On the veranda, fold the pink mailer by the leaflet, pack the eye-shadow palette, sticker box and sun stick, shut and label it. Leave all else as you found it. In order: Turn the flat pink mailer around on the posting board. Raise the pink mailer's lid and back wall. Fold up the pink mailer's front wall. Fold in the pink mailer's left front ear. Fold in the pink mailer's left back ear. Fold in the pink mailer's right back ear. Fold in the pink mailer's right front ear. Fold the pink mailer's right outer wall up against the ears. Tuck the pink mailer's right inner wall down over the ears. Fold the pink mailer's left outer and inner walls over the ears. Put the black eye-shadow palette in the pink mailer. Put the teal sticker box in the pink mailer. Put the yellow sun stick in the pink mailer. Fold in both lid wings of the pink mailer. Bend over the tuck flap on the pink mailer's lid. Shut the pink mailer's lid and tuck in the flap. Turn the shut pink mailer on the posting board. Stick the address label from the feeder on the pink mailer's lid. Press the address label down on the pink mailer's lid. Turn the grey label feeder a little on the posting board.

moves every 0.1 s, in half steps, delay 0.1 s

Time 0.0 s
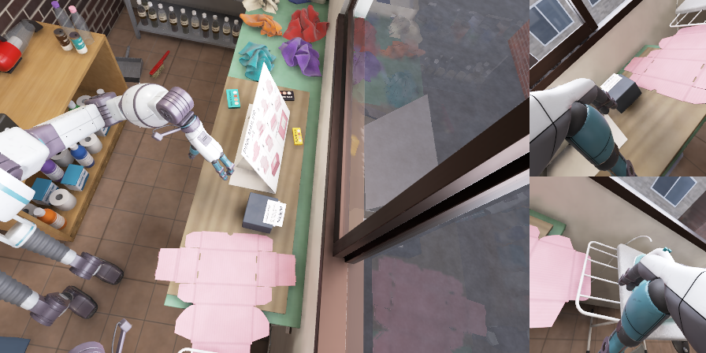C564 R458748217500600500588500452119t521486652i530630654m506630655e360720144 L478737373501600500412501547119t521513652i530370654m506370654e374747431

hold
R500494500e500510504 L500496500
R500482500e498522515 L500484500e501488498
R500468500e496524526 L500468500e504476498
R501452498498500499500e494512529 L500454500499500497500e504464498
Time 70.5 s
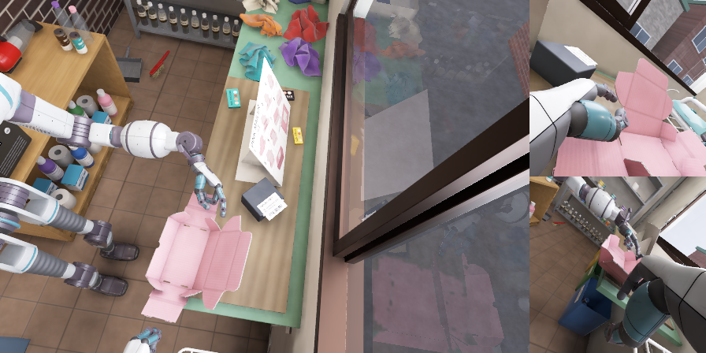C564 R447765233525594522520473594032t522522653i522594655m508554593e322726177 L472765343479538410402499522037t542452652i535352642m507437617e346759412

Lt486586485i494490490m499404515
Lt491548478i498495495
Lt498521486m500479492
Lt493509491i500499499m500494497
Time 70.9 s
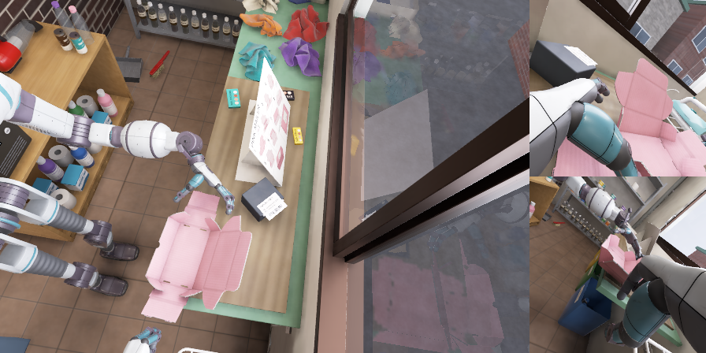C564 R447765233525594522520473594032t521522653i522594655m508554593e322726177 L472765343479538410402499522119t526542635i530341631m506342633e346759412

Lt497503496
hold
Lt495499498
R501502510500498500500 L499502497498496499500t498500499
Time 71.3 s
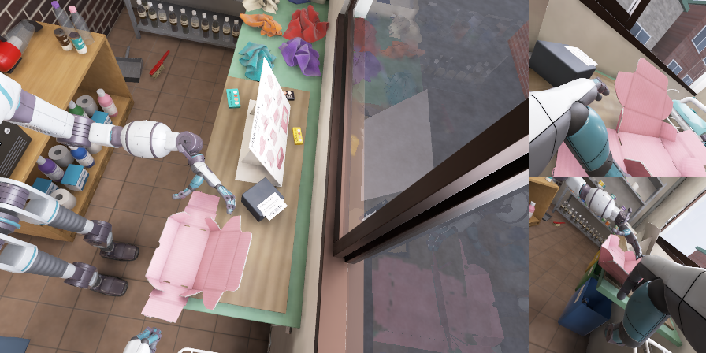C564 R447765233525594522520473594032t522522653i522594655m508554593e322726177 L472765343479538410402499522119t523545631i530340631m506340632e346759412

R504506528 L497504494496490500500
R505506531 L494508490495486501500
R500504519 L497510489495484501500
R500500504 L498512485496486500500
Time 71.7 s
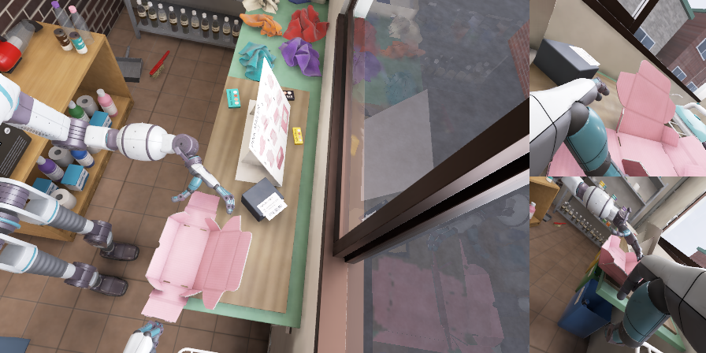C564 R447766237525594522519473594032t521522653i522594655m508554593e324728178 L472766342487534407401499514119t521545630i530340631m506340632e341761408

L497516482
L498514476500500500500e497506477
L498516471503506499500
L497514470504510500500
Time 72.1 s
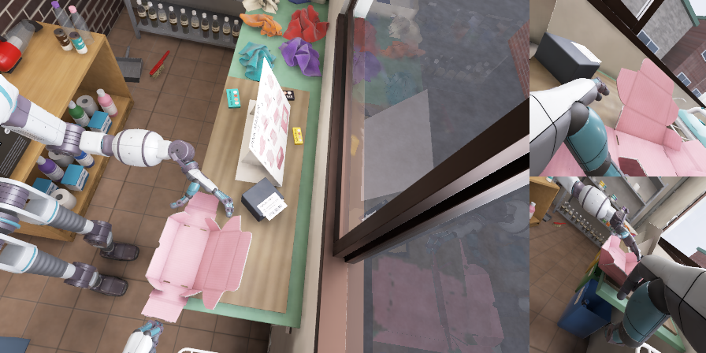C564 R447766237525594522519473594032t521522653i522594655m508554593e324728178 L471769337488534407401499512119t521545630i530340631m506340632e339762403

L496512472504512500500
L495508476504512500500
L494508478504512500500
L496508479503508499500
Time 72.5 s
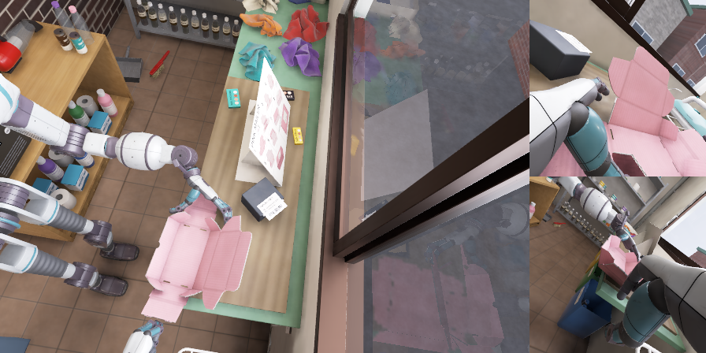C564 R447766237525594522519473594032t521522653i522594655m508554593e324728178 L470772331480537409402498520119t521545630i530340631m506340632e343762404

L495508476
L495510474
L495510474
R502494508 L495508481
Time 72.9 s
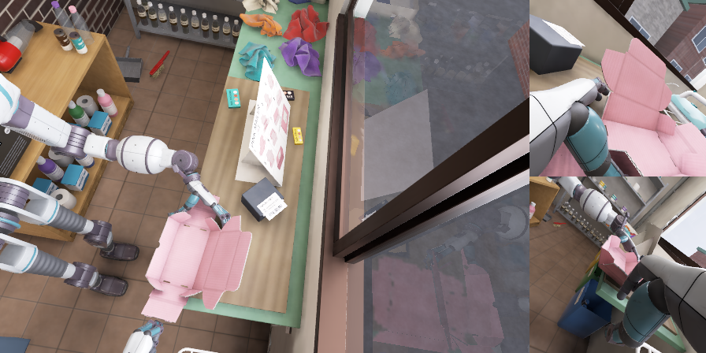C564 R447766237525594522519473594032t521522653i522594655m508554593e324728178 L469774326479537410402499522119t521545630i530340631m506340632e343762402

R505488524 L497504489
R506480534
R506474536 Lt501499500
R506476536
